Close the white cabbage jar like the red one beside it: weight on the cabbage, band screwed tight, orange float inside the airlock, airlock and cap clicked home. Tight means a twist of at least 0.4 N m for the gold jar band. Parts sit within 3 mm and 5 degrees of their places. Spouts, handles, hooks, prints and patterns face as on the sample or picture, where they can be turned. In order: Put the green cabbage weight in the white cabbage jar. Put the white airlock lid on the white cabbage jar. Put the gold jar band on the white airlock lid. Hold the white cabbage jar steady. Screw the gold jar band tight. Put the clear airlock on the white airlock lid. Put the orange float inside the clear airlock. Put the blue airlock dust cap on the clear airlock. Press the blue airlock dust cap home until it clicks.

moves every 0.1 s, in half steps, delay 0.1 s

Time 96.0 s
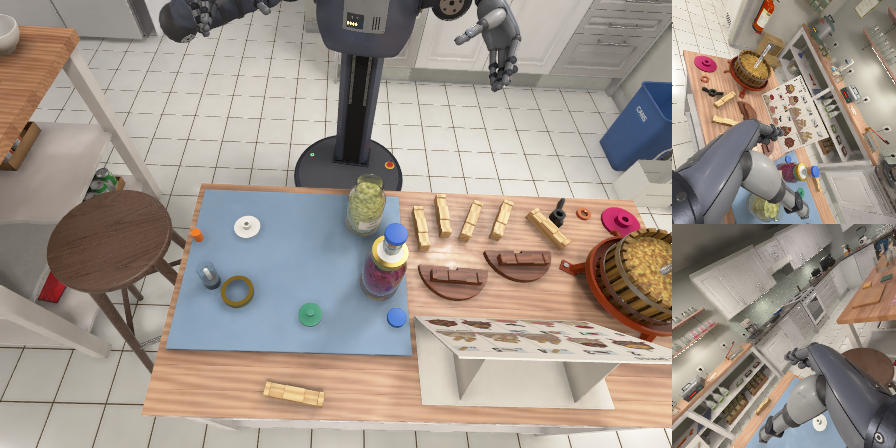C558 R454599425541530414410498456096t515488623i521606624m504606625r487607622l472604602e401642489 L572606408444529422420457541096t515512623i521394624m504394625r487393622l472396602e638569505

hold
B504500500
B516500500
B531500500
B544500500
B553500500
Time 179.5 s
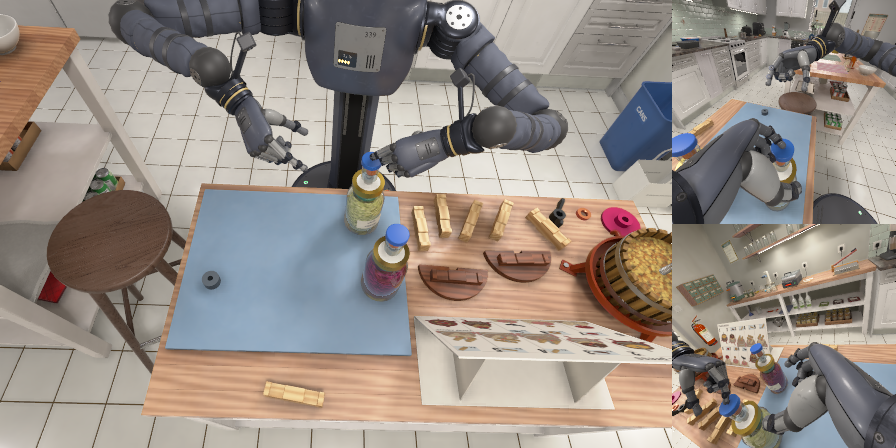C558 R487636377582557502503500400054t515499624i515594626m506543574r490541566l479539559e389623455 L532648387466576555586502551036t515488624i516419625m506457574r490460566l478461560e627652411

L499532503
L497532504503502492500
L497532504i496499500
Li495500500
L495526504i494500501
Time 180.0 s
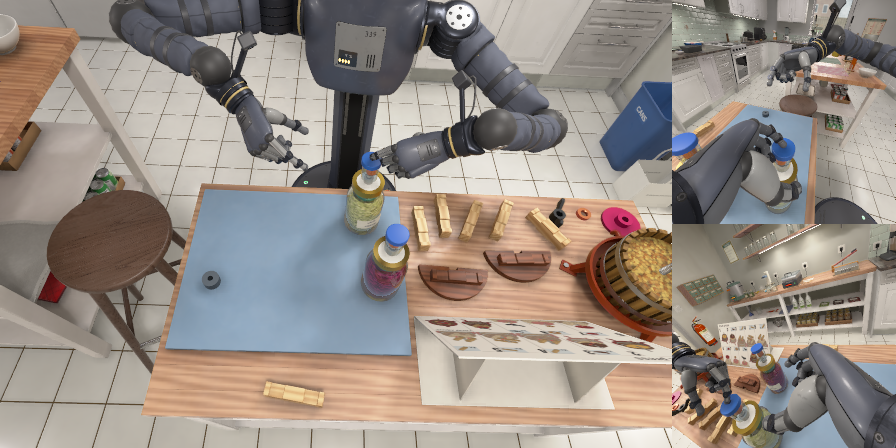C558 R487636377582558502503500400054t515499624i515594626m506543574r490541566l479539559e389623455 L532649387464576554586505551036t515488624i519419625m506457574r490460566l478461560e628653412

L497518504
L497510504i494499501
L497504504i494499500
L496492502
L498478501
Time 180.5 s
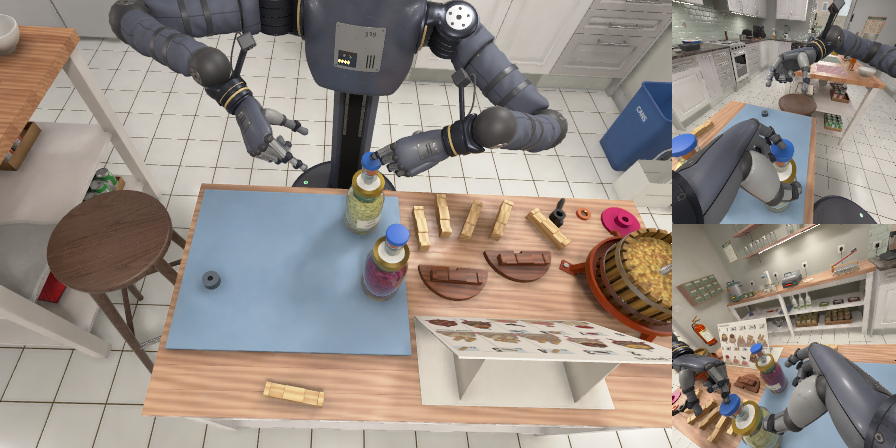C558 R487636377582557502503500400054t515499624i515594626m506543574r490541566l479539559e389624455 L532648387465576555586503551036t515488624i515419626m506457574r490460566l478461560e627652411

L500474500
L501484502i501501500
Li502501499
L500498500
hold
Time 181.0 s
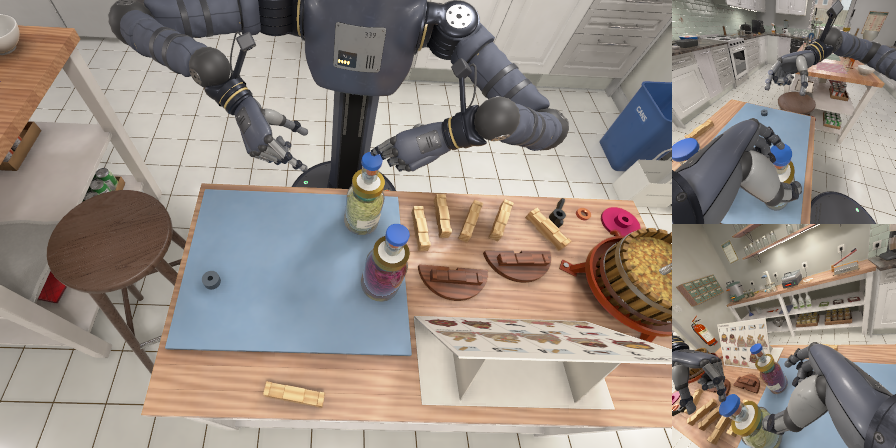C558 R487636376582557502503500400054t515499624i515594626m506543574r490541566l479539559e389623455 L532644388467577555586500550036t515488624i514419626m506457574r490460566l478461560e626650409

L500506500
L500518500
L500524500
L500522500
L500520500
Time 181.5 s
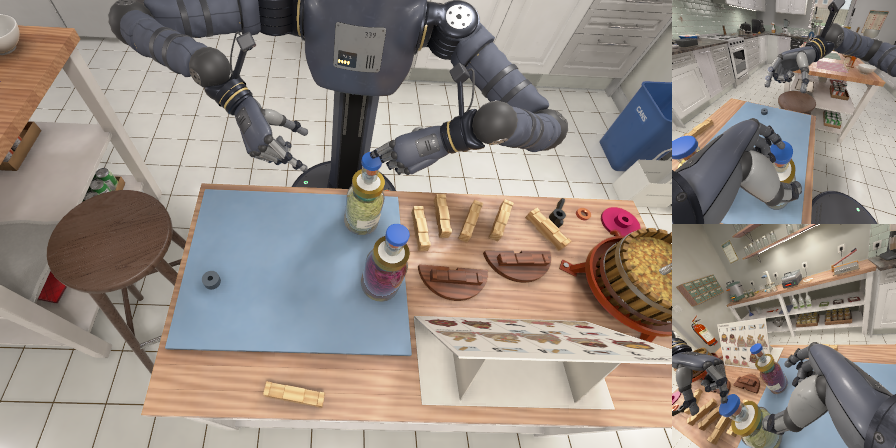C558 R487636376582557502503500400054t515499624i515594626m506543574r490541566l479539559e389623455 L532647387468577555586500550036t515488624i515419625m506457574r490460566l478461560e626651410

L501520502
L501526502i499499501
L499532503
L499534503
L497536504i497499501
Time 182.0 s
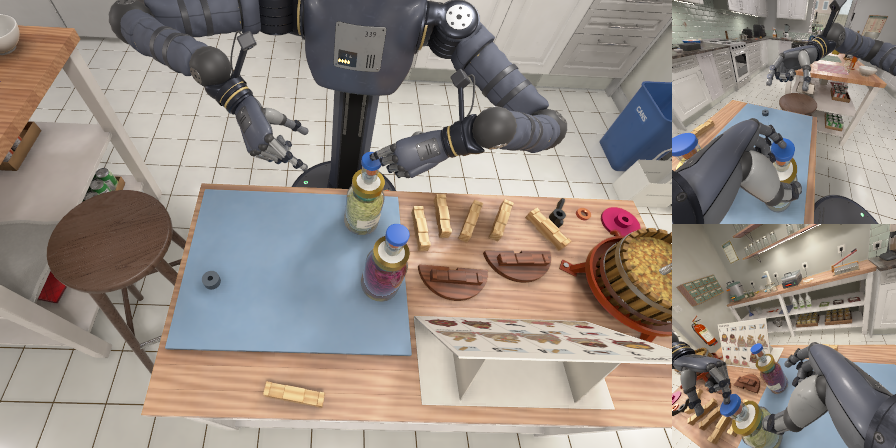C558 R487636377582557502503500400054t515499624i515594626m506543574r490541566l479539559e389623455 L532649387465576554586504551035t515488624i518419625m506457574r490460566l478461560e627653411

L495536504
hold
Li495498501
Li494498500
hold
L495536504i493498500
L495538504i493498500
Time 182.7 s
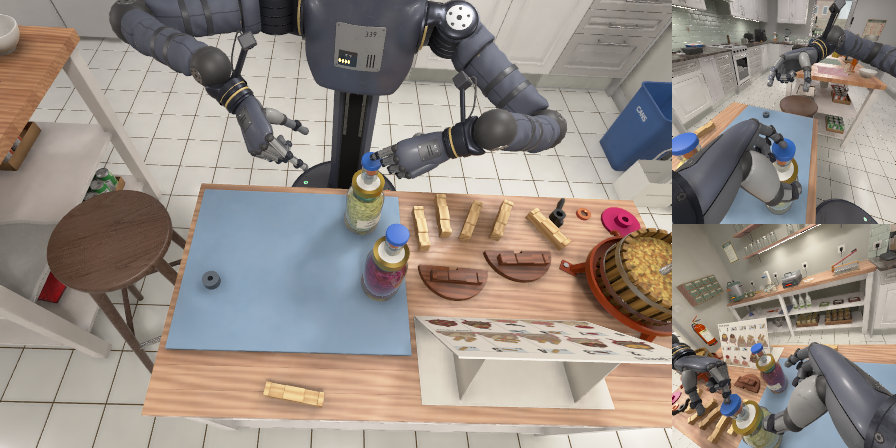C558 R487636377582558502503500400054t515499624i515594626m506543574r490541566l479539559e389623455 L532649387463576553586506551035t515488624i519420625m506457574r490460566l478461560e628654412

L495540504i492497500
R497502495
L495534504i492497500
L495522504i491497500
L496512502i491497500
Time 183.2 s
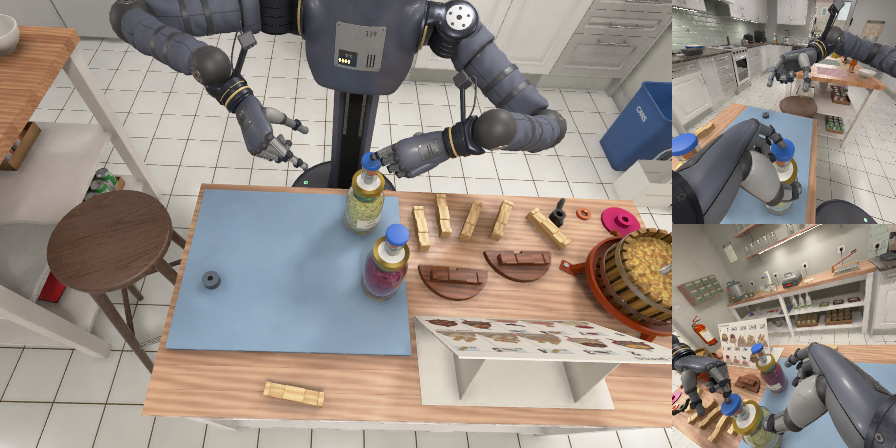C558 R487636377582558502503500400054t515499624i515594626m506543574r490541566l479539559e389623455 L532649387463576553586506551035t515488624i517419625m506457574r490460566l478461560e628654412

L496504502i491498500
L497492499i493497500
L499478498
L499472498i498500499
L501482502i502502499
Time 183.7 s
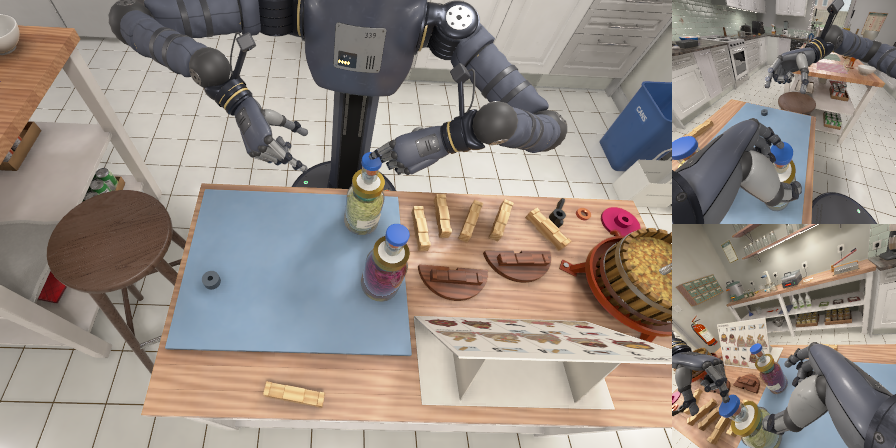C558 R486636376582557502503500400054t515499624i515594626m506543574r490541566l479539559e389624455 L532645387467577555586501550037t515488624i512416626m506457574r490460566l478461560e626652410

Li502503499
hold
Li501501500
Li501500500
L502498499500498500500t500504500i501495500
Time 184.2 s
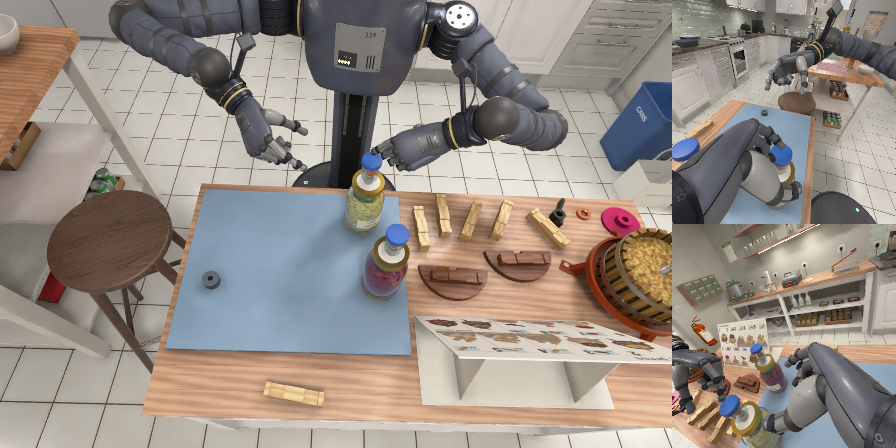C558 R487636376582557502503500400054t515499624i515594626m506543574r490541566l479539559e389623455 L532644387468577555586500550036t515488624i514419625m506457574r490460566l478461560e626650409

L512488492501492502500t500512500i501487500
L525478482502482504500t500512500i500488500
L535480475503468507500
L540486472505458511500
L541492474508454512500e561488560
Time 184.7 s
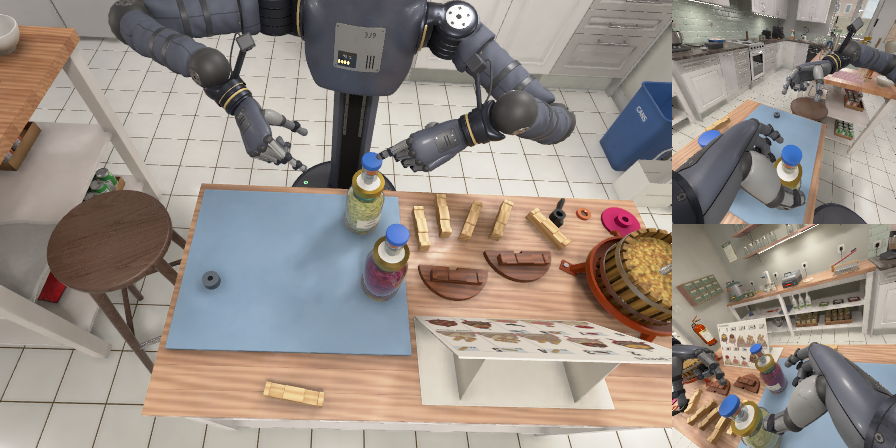C558 R486636376582557502503500400054t515499624i515594626m506543574r490541566l479539559e389623455 L537640383455574550576502565054t515500624i515406625m506457574r490460566l478461560e631649413

L540494477508452512500
L536494479507452510500
L534494478505452511500
L536496477505452511500
L538496478507452510500
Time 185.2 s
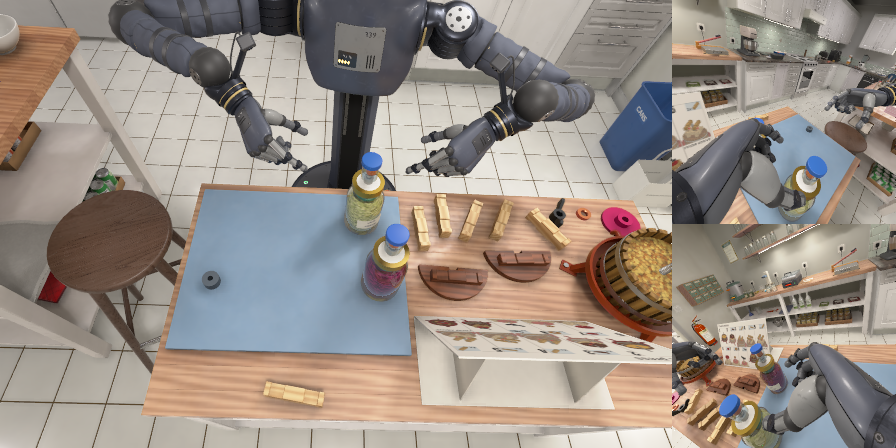C558 R486636376582557502503500400054t515499624i515594626m506543574r490541566l479539559e389623455 L546638375429565527539504592055t515501624i515406625m506457574r490460566l478461560e645644429

L539496475507452510500
L538496473505456511500
L535496475504468509500
L529496478503480505500
L517498485
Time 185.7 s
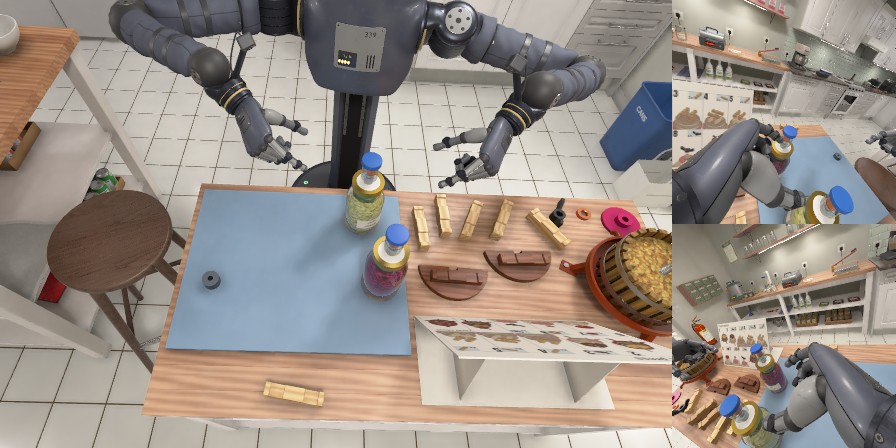C558 R486636376582557502503500400054t515499624i515594626m506543574r490541566l479539559e389623455 L556636368418557502503501600055t515501624i515406625m506457574r490460566l478461560e652638442

hold
hold
hold
hold
hold
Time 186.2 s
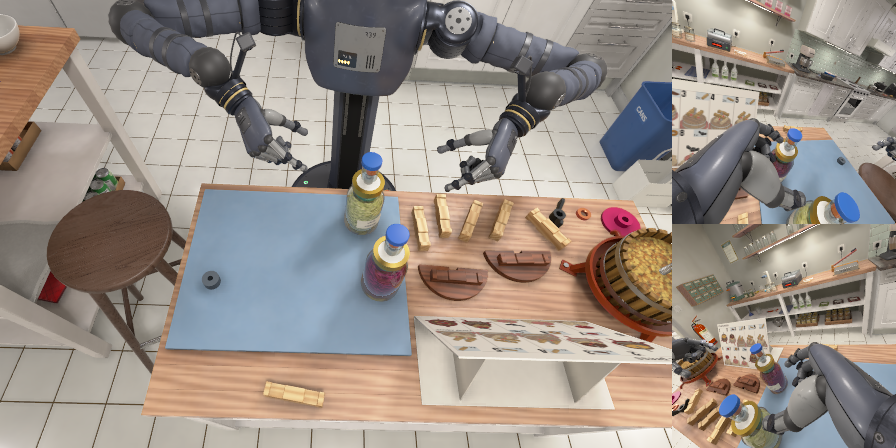C558 R486636376582557502503500400054t515499624i515594626m506543574r490541566l479539559e389623455 L557636367418557500500501600055t515501624i515406625m506457574r490460566l478461560e653637443

hold
hold
hold
hold
hold
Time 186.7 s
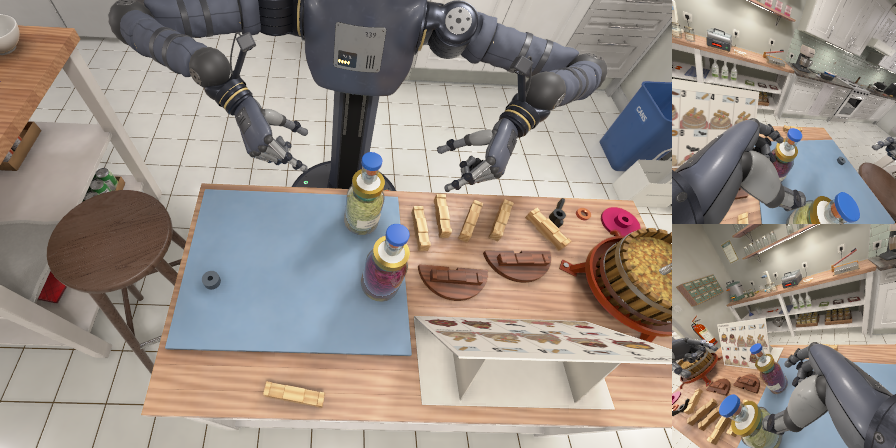C558 R487636376582557502503500400054t515499624i515594626m506543574r490541566l479539559e389623455 L557636367418557500501501600055t515501624i515406625m506457574r490460566l478461560e653637443

done
